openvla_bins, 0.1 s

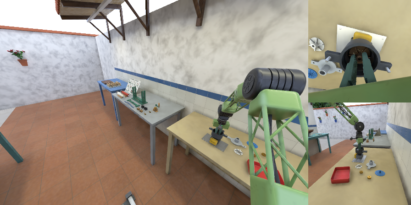R 558 282 910, 0 90 43, -92 -17 34, 16. Base. Camera 740, 0 -90 -43

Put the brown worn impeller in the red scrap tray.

128 121 125 128 128 128 30 128 128 128
